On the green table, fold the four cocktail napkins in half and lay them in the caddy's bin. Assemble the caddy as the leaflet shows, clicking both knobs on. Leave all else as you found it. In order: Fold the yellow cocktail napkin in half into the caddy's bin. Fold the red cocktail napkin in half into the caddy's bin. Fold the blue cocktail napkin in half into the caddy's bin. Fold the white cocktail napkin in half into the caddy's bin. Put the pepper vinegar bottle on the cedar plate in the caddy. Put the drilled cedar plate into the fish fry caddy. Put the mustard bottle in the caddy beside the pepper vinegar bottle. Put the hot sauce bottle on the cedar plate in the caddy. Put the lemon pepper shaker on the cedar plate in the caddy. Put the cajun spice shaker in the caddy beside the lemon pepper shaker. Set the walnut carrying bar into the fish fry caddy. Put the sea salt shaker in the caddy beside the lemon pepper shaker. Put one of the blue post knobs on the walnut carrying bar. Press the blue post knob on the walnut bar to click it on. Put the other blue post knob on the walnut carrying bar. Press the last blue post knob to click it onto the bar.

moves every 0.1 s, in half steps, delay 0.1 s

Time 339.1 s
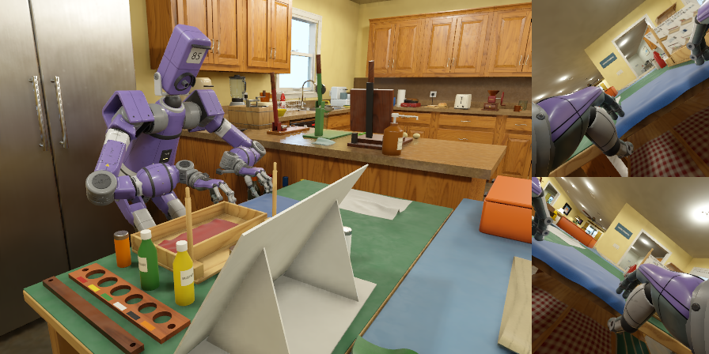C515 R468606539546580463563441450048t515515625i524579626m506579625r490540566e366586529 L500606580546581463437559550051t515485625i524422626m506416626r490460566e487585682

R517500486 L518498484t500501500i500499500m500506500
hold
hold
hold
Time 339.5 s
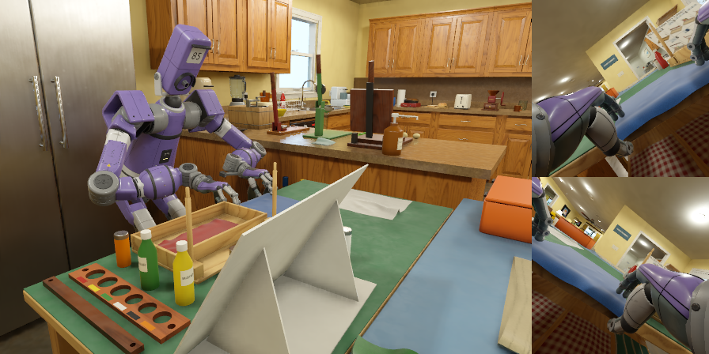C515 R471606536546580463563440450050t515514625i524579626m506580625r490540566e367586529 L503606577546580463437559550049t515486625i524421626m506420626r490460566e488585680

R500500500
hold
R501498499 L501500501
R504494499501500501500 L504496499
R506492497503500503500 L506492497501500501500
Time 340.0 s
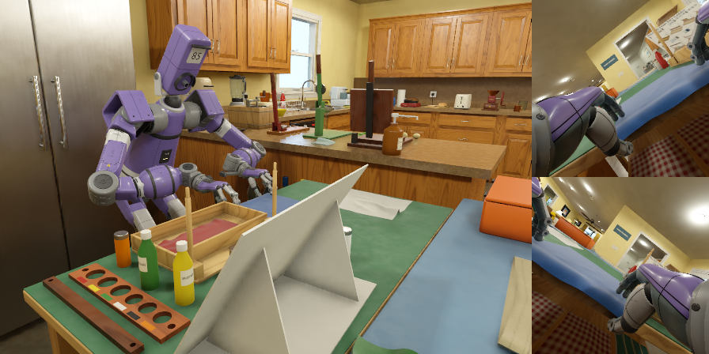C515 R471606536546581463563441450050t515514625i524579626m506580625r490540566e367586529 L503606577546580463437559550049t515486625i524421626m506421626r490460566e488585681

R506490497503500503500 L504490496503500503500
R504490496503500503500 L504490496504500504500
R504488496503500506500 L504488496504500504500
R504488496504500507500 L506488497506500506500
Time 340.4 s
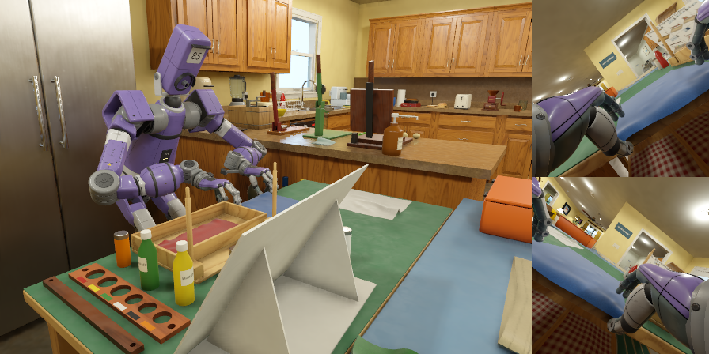C515 R472604535544583465565444448050t515514625i524579626m506580625r490540566e369584528 L504604576544582465436557551049t515486625i524421626m506421626r490460566e489583679

R504488496506500506500 L504490499506500506500
R503488497506500506500 L503488497504500507500e511486491
R503488497 L501488496503500506500
R503488497501500504500 L503488497503500503500
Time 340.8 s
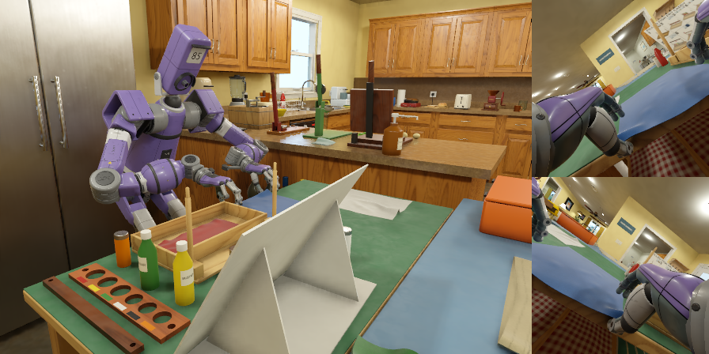C515 R473601535541585468567448447050t515514625i524579626m506580625r490540566e371583527 L505601576541585468433552553049t515486625i524421626m506421626r490460566e491581677

R503488497503500503500 L503488500503500503500
R504488499503500503500 L504488499
R506490497e508490491 L504490496
R507492496 L506492494
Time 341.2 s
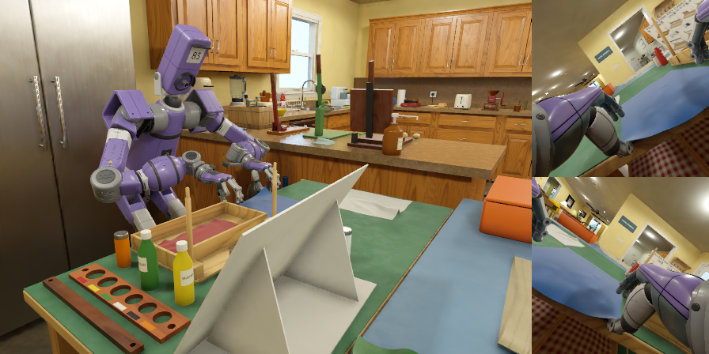C515 R474599535539587469568450446050t515514625i524579626m506580625r490540566e372581525 L506599576540586469432550554049t515486625i524421626m506421626r490460566e492580676

R506492494 L506492494
R507494493 L508494494
R508498491 L510498493
R510500493 L510500493
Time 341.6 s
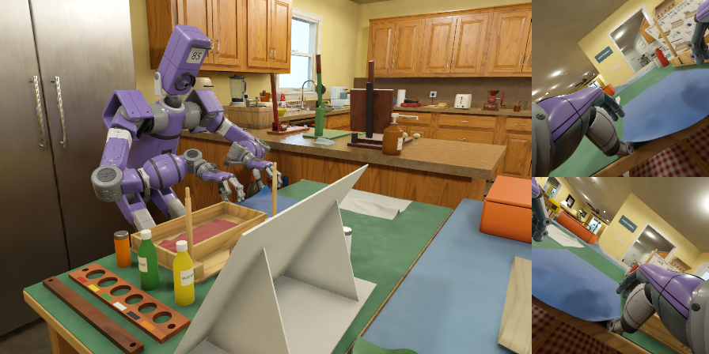C515 R475598533539587469568450446050t515514625i524579626m506580625r490540566e374580525 L507598574540586469433551554049t515486625i524421626m506421626r490460566e493580675

R508500494 L507500493
hold
hold
L501500501
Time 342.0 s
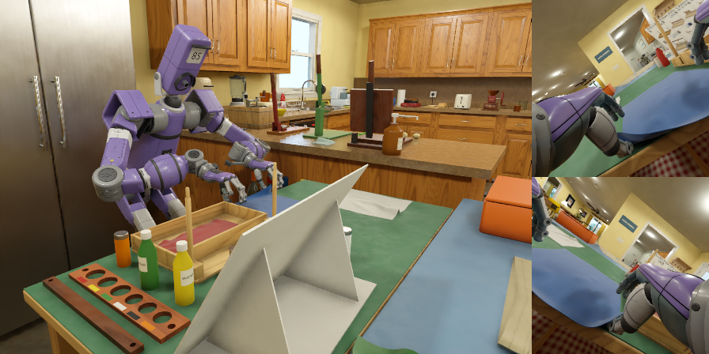C515 R476598532539587469568450446050t515514625i524579626m506580625r490540566e374580525 L508598573540586469433550554049t515486625i524421626m506421626r490460566e493580675

hold
Rt500501500 L500500500501500501500i500501500m500501500
R500500500503500503500t500505500i500497500m500498500 L500502500504500504500t500495499i500503499m500503499r500500499
R499502501504500507500t500501500i500499500m500499500 L499502501506500508500t500499500i500502500m500502500r500499500
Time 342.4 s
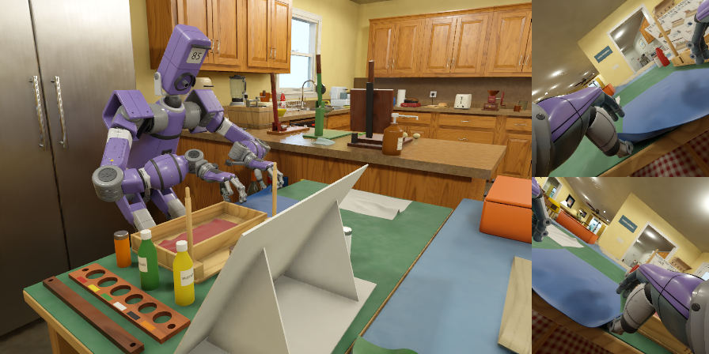C515 R476598532539587469568451446049t515515625i524579626m506579625r490540566e374580525 L508598574539587470432549554047t515485624i524422625m506422625r490460566e493580674

R499502501506500508500t500505500i500495500m500495500 L499504501506500508500t500495500i500504500m500505500r500499500
R499504501506500508500t500505500i500495500m500495500 L499504501506500508500t500497500i500502500m500502500
R496504501507500507500i500495500m500495500 L499504501507500507500t500499500i500501500r500501500
R496504501507500507500t500504500i500494500m500495500 L497504503507500507500t500496500i500505500m500505500r500501500
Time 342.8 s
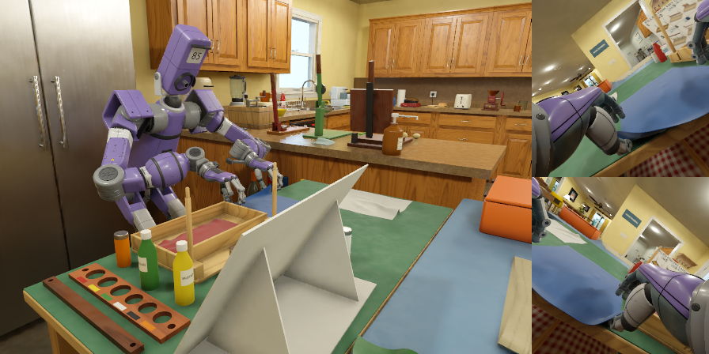C515 R476599533534590473571457444038t515521625i524573626m506574625r490540566e376579524 L508599574533591474429542556040t515481624i524425625m506425625r490459566e494579673

R497504503506500508500t500504500i500495500m500495500 L497504503506500508500
R497504503506500508500t500504500i500494500m500495500 L496504501506500508500t500496500i500505500m500505500
R497502503506500508500t500505500i500495500m500495500 L497502503506500508500t500496500i500505500m500505500
R496502501507500507500t500505500i500494500m500495500 L497502503507500507500t500496500i500505500m500505500e506490494
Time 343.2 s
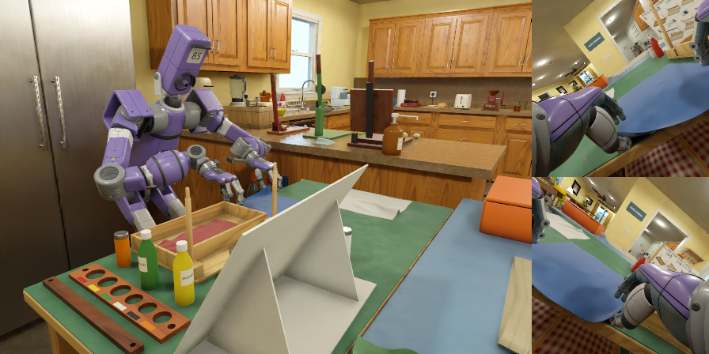C515 R475600534528593477573464442027t516525625i524566626m506568625r490540566e377579524 L507600575528593478427536558030t515476624i524431625m506431625r490460566e494578672

R497502503507500507500t499505500m500495500 L497504503507500507500t500496500i500505500m500505500e507490496
R497502503504500507500t500502500i500498500m500499500 L496504501506500506500t500496500i500505500m500505500
R499502501t500506498i500496499m500497499r500500499 Lt499496500i500503500
Rt500501500i500499500m500499500r500500501 Lt500499500i500501500m500501500
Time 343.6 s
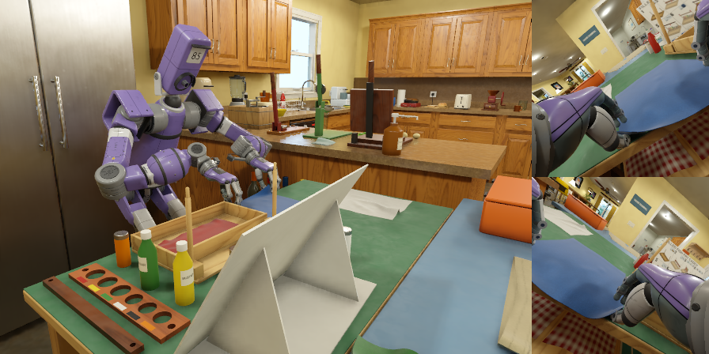C515 R474600534524595480574469441018t515530624i524562625m506564625r490540565e378578524 L506601575524595481426531559019t515472624i524437626m506437625r490460566e495577671

Rt500505499i500497499m500497499r500500499 Lt500496499i500503499m500502499r500500499
Rt500507498i499497499m500497499r500500497 Lt500499500i500501500m501500500r500499500
Rt500499500i500502500m500500501r500500501 Lt500498500i500501500m500501500
Rt500497501i500503501m500501501r500500502 Lt500495499i499502499m500503499r500500499
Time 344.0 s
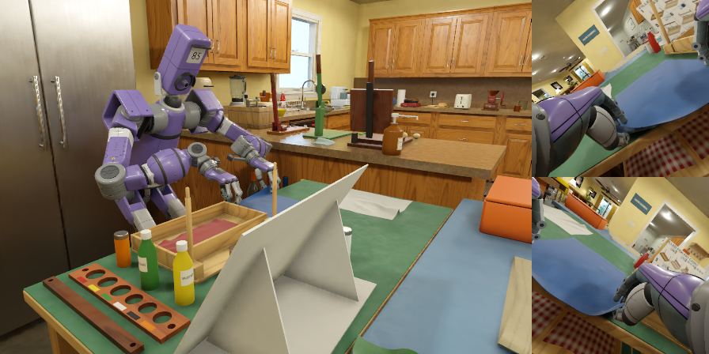C515 R474600534524595480574469441009t515536623i523559625m506561624r490540564e378578524 L506601575525595481426531559016t515469624i524439625m507438625r490459566e495577671

Rr500500502 Lt500499500i500499500m500499500r500501500
Lm500499500
Lr500500501
hold
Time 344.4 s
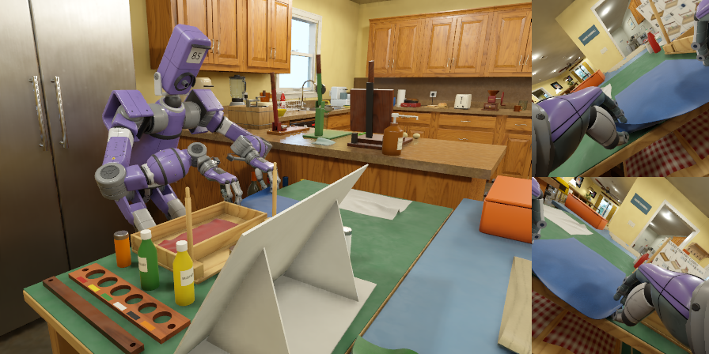C515 R474600534524595480574469441016t515531624i524562626m506562625r490540566e378578524 L506601575525595481426531559015t515468624i524438625m506438625r490460566e495577671

hold
R499500501t500502500i500497500m500498500 L497500503t500499500i500501500m500501500
R496502504t500506500i500494500m500495500 L496502504t500496500i500505500m500504500
R493502504i500494500m500495500 L496502504
R493502504t500505500i500494500m500495500 L496502504t500496500i500505500m500504500
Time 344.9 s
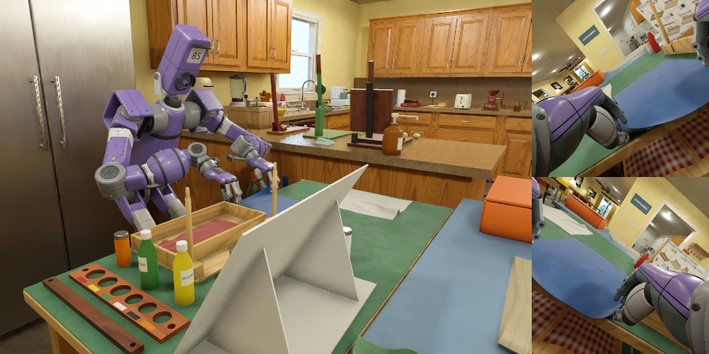C515 R473600535524595480574469441009t515535625i524559626m506559625r490540566e377578524 L505601576525595481426531559011t515466624i524440625m506440625r490460566e495577672

Rt500505500i500494500m500495500 Lt500496500i500505500m500504500
Rt500505500i500493500m500495500 Lt500496500i500505500m500504500
Rt500505500i500493499m500494500 Lt500496500i500505500m500505500
Rt500506499i500493498m500494499 Lt500496500i500506500m500505500
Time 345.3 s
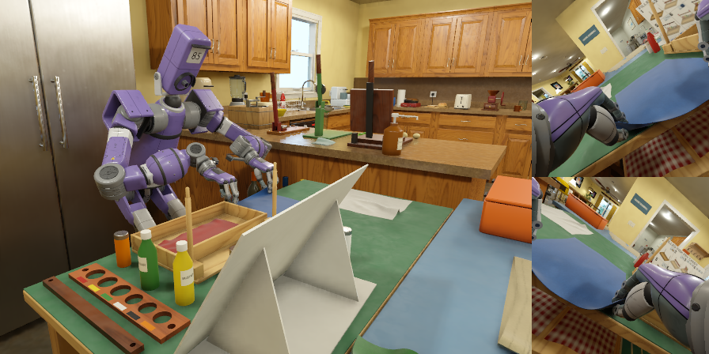C515 R473601535524595480574469441000t515539625i524553626m506554626r490540566e377578524 L505601576525595481426531559001t515462624i524446626m506445625r490460566e495577672

Rt500506499m500493499 Lt500496500i500506499m500505500
Rt500507498i498495499m500497498 Lt500495500m500505500
Rt501513496i497494498m499495497r500500498 Lt500493500m500505500
Rt502517494i497492497m499493496r500500497 Lt500494499i499502499m500502499
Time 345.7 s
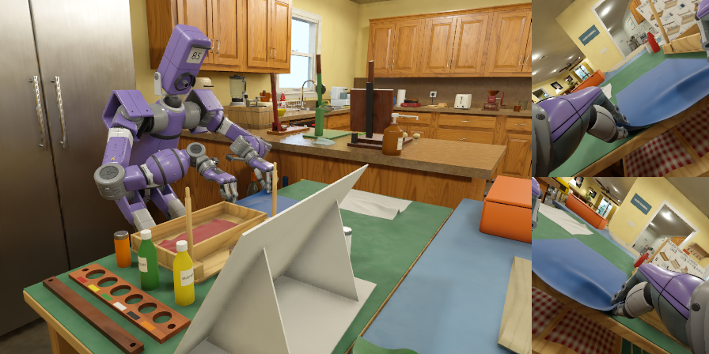C515 R473601535524595480574469441000t514539626i525550626m507552627r490540566e377578524 L505601576525595481426531559000t515461626i525450626m507449626r490460566e495577672

Rm499492496r500500497 Lt501491497i498505499m499504498r500500499
Rr500500497 Lt501484495i497508497m499509496r500500497
Rr500500497 Lt501482494i497509496m499510495
R500498500r500500497 L500496500r500500497
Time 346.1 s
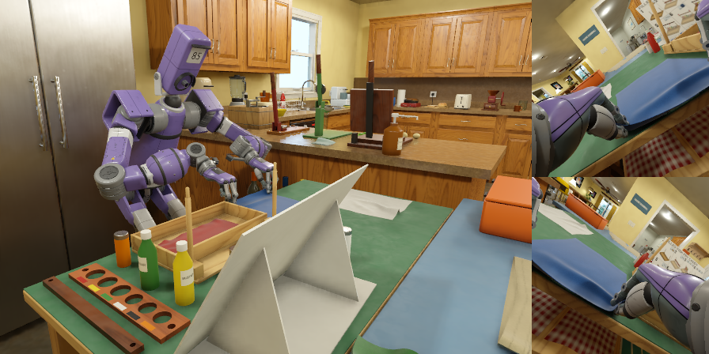C515 R473601535524595480574469441000t513540625i525549625m506551626r490540562e377578524 L505601576525595481426531559000t514461626i525451625m507450627r490460564e495577672

R501488499500500497500r500500497 L500488500497500500500r500500497
R506476497499500496500r500501497e504488493 L503476497496500499500
R508466494497500494500 L506464494496500496500r500500497
R511458491496500496500r500501498 L510456490496500493500r500499497
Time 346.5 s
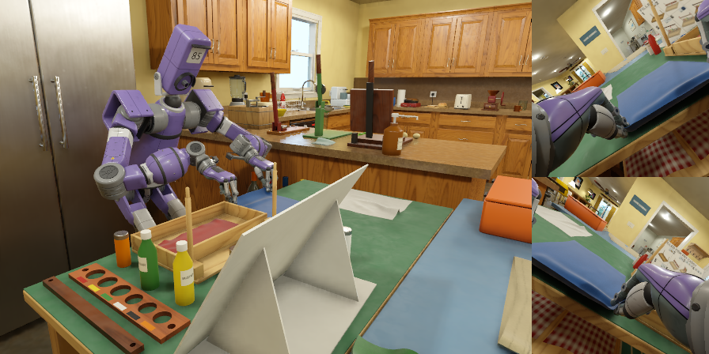C515 R474597535526594480574467441000t513540625i525549625m506551626r490541558e378577523 L505598576525595479426533559000t514460626i525452625m507451626r490460561e496576672

R514452489496498496500r500501498 L514452486496500493500
R518450484494500494500 L520452483494500494500r500499497
R520458483496500493500r500501499 L523458483496500496500r500499498
R520464483497500494500r499501500 L524462484496500496500e511480486
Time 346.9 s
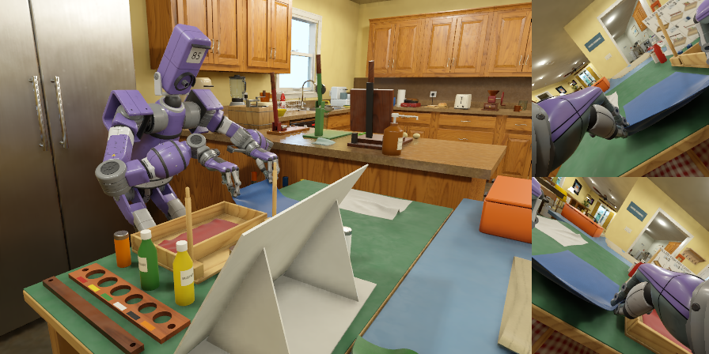C515 R477588532530593477573462442000t513540625i525549625m506551626r490542556e381574522 L509588573529593476427538558000t514460626i525452625m507451626r490459557e498573668

R517472486497500497500 L521472487r500499499
R513480490497500497500 L515480490497498497500r500499499
R506490494
L501496499499500499500
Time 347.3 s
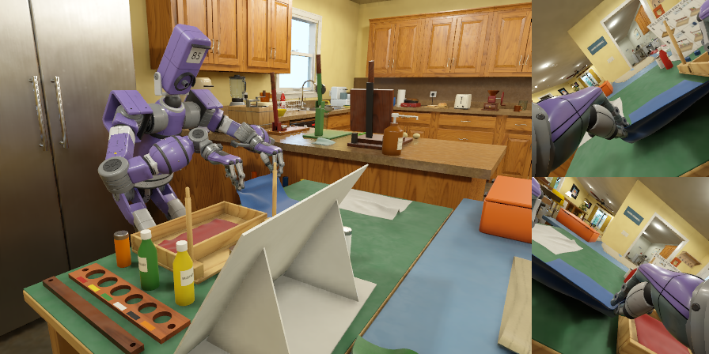C515 R480583529532591475572460443000t513540625i525549625m506551626r489543556e383572521 L512583570531591475428540556000t514460626i525452625m507451626r490457556e499571667

hold
hold
hold
R506490497499500499500 L506490497
R510478493e511484494 L510478493500500497500
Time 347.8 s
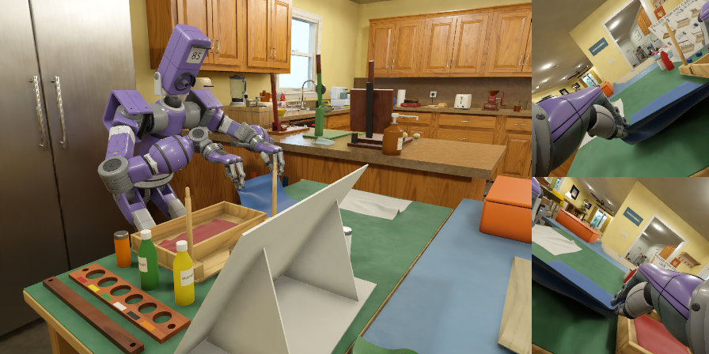C515 R480582529532591475572459443000t513540625i525549625m506551626r489543556e383572521 L513582570531591474428541556000t514460626i525452625m507451626r490457556e499571666

R513468490499500499500 L514470489
R514466489497500497500 L514466489500500497500
R515462487 L517462489497500497500
R517458486497502497500 L518458487497500497500
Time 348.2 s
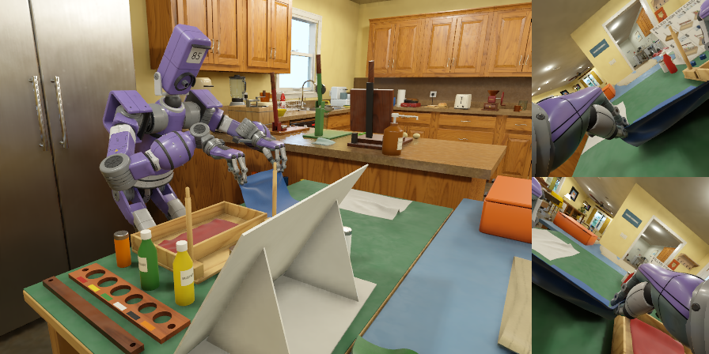C515 R483576527534590474571457444000t513540625i525549625m506551626r489543556e386568520 L515576568533591474429542556000t514460626i525452625m507451626r490457556e500568663

R520450483497502497500 L521452484499500496500
R523446483496500496500 L523446483499500496500e513470479
R525440477 L527440479497500494500e513464476
R530434476499500496500 L530434476
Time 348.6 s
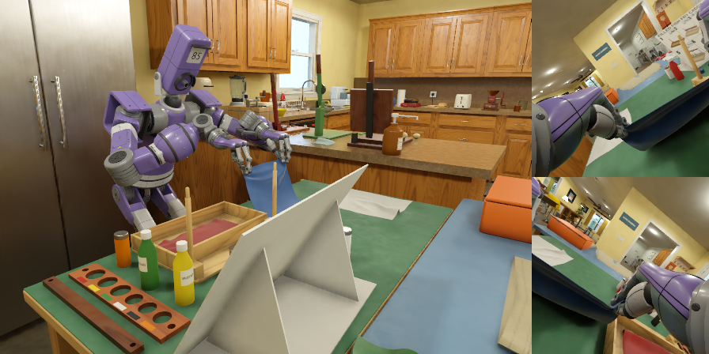C515 R487566523535589471570455445000t513540625i525549625m506551626r489543556e391564519 L520566564536589473430545556000t514460626i525452625m507451626r490457556e503562659

R531426471499500496500e530456496 L530426473497500497500
R527424473496500496500 L525422474497500497500
R513414482496500496500 L513416482496500496500
R496410487494500494500 L497410486494500494500
